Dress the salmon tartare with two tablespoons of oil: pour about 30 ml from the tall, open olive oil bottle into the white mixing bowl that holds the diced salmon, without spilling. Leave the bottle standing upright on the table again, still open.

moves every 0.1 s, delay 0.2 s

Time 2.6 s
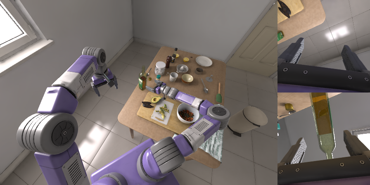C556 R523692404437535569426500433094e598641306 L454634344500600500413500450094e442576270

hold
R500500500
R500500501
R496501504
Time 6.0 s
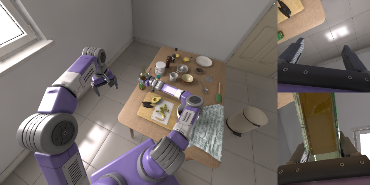C556 R503696427437534569426500433066e579648328 L454634344500600500413500450094e442576270

R500468495
R505461488500500501500
R508461479498501503500
R514466468495502507500
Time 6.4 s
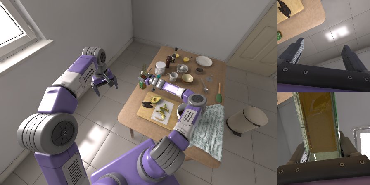C556 R504688425437535569426500433066e582639326 L454634344500600500413500450094e442576269

R518472459492502510500
R521480454491502512500
R520487452491503513500
R521493451490503514500
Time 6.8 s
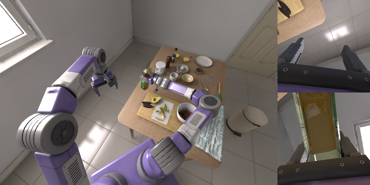C556 R511675411435535568425485436066e593630312 L454634344500600500413500450094e442576269

R522495450490503514500
R522498450490503513500e517485455
R522500450490503514500e512479456
R522502451490503515500e506474460
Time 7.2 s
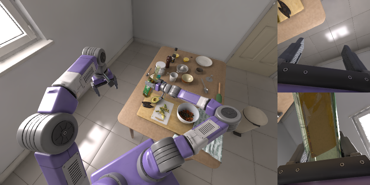C556 R521673390432532566427462444066e603627293 L454634344500600500413500450094e442576269

R523504452490504515500e502473463
R523505452490504514500
R524506452491503515500
R524507453491503516500e495479474
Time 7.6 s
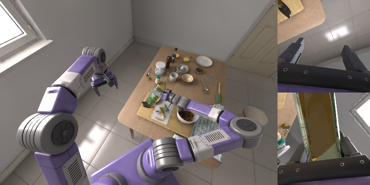C556 R530675370430528566434440455066e605616276 L454634344500600500413500450094e442576269

R525508454490503516500e489473488
R526509455490503516500e488474498
R526509457490503516500e492485500
R524509463491503516500e497495503
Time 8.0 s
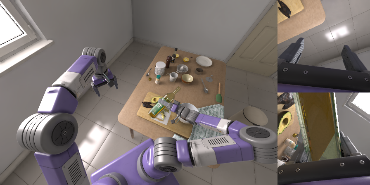C556 R541679350427522565447422467066e601605270 L454634344500600500413500450094e442576270

R521509469492503515500e500501506
R516507477493502513500e501504508
R512505483494501511500e502506507
R509504489495501508500e502507505
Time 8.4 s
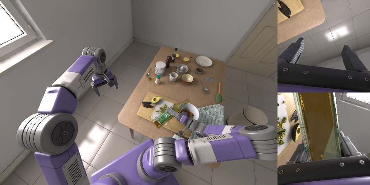C556 R551683335426515566463409479066e601605271 L454634344500600500413500450094e442576270

R506502493497501506500e501504505
hold
R500499499
hold
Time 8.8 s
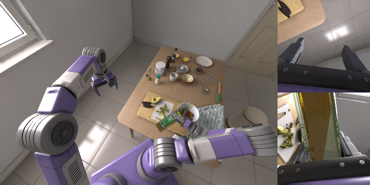C556 R554685331426511566472405484066e601606273 L454634344500600500413500450094e442576270

hold
R500499499498500503500
R499500499497500504500e500503506
R498501499497500506500e501505510
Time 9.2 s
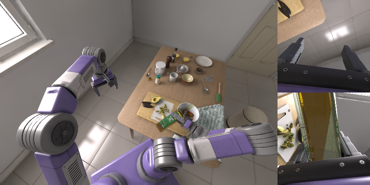C556 R554685331426511566472405484066e601607273 L454634344500600500413500450094e442576270

R497502499496500507500
R498503499496500508500e502508509
R498503499496500507500
R498502499496500506500e500506510
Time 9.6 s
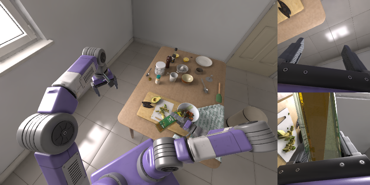C556 R554687330425508566480403489066e602610277 L454634344500600500413500450094e442576269

R499501499497500505500
R499500499498500504500e499503509
hold
R499499500
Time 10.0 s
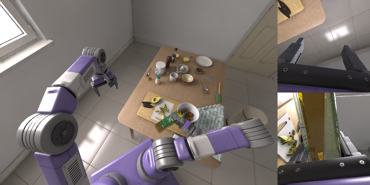C556 R553688330424505565488401493066e603612280 L454634344500600500413500450094e442576269

R500498500499500501500
hold
hold
hold
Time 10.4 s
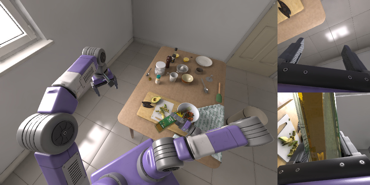C556 R553688330424505565488401494066e602611281 L454634344500600500413500450094e442576270

hold
hold
hold
hold
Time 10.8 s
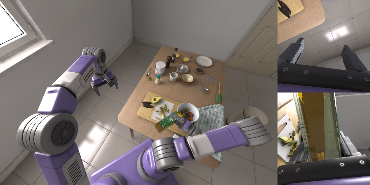C556 R553688330424505565488401494066e602611281 L454634344500600500413500450094e442576269

hold
hold
hold
hold
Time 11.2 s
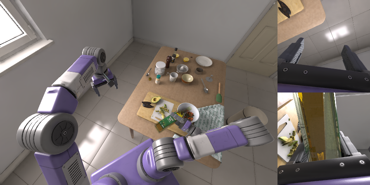C556 R553688330424505565488401494066e602611281 L454634344500600500413500450094e442576269

hold
hold
R499499500499500502500
R499500499
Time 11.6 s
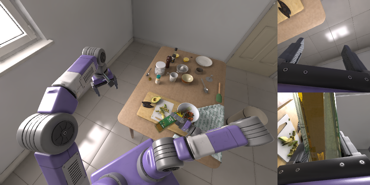C556 R553688330424505565488401494066e602611281 L454634344500600500413500450094e442576269

R500500499499500502500
hold
R500498500
hold
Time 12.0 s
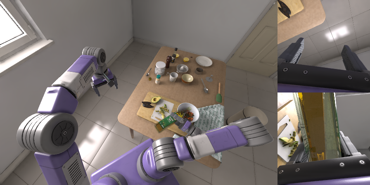C556 R553688330424504565490401494066e603612281 L454634344500600500413500450094e442576269

hold
hold
R499499500499500502500
hold
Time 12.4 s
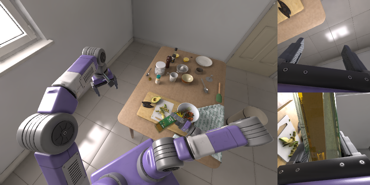C556 R553688330424504565490401494066e603612281 L454634344500600500413500450094e442576269

R500499499499500502500
hold
hold
hold
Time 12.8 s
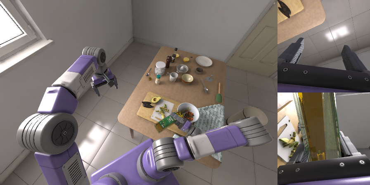C556 R553689330424503565492400495066e603613281 L454634344500600500413500450094e442576269

R499499500499500501500
hold
hold
R500498500
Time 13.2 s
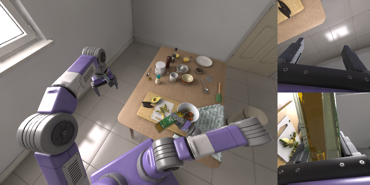C556 R553689330424503565492400495066e603613281 L454634344500600500413500450094e442576269

hold
hold
R500499500499500502500
hold
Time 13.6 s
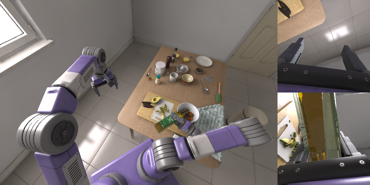C556 R553689330424503565492400496066e603613281 L454634344500600500413500450094e442576269

hold
hold
hold
R499498499500500500500
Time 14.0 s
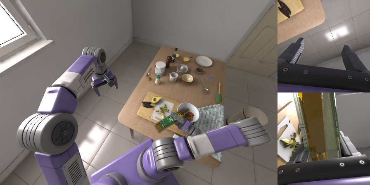C556 R553689330424503565493400496066e603613281 L454634344500600500413500450094e442576269

hold
R500498500
hold
R500498500
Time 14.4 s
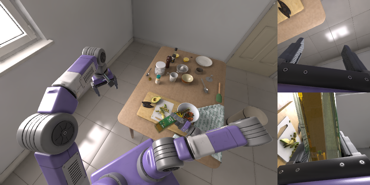C556 R553689330424503565492400496066e603613281 L454634344500600500413500450094e442576269

hold
hold
hold
R500499500499500502500
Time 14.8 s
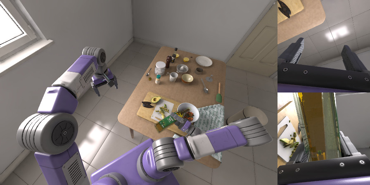C556 R553689330424503565492400496066e603613281 L454634344500600500413500450094e442576269

hold
hold
hold
hold
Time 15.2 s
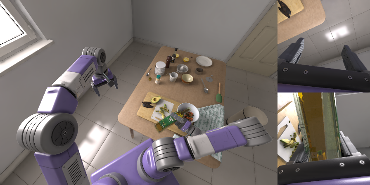C556 R553689330424503565493400496066e603613281 L454634344500600500413500450094e442576269

hold
hold
hold
hold
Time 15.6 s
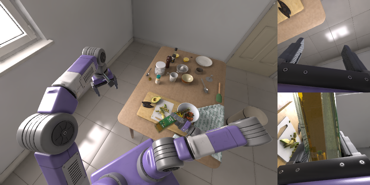C556 R553689330424503565493400496066e603613281 L454634344500600500413500450094e442576269

hold
R499499499499500502500
hold
hold
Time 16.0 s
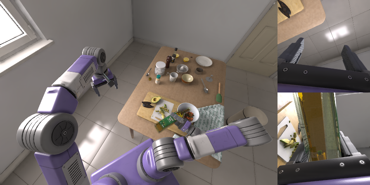C556 R553689330424503565493400496066e603614281 L454634344500600500413500450094e442576269

hold
R500499500
R500499500499500501500
hold
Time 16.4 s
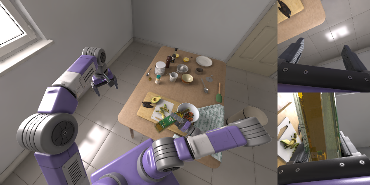C556 R553689330424502565494400497066e603614281 L454634344500600500413500450094e442576269

hold
hold
hold
hold
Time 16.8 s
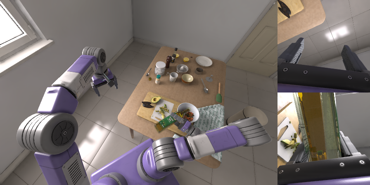C556 R553689330424502565494400497066e603614281 L454634344500600500413500450094e442576269

hold
hold
hold
hold
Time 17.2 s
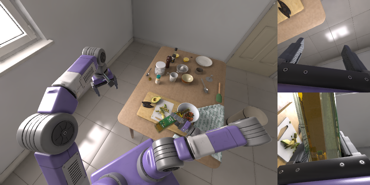C556 R553689330424502565494400497066e603614281 L454634344500600500413500450094e442576269

hold
hold
hold
R500496500501500498500
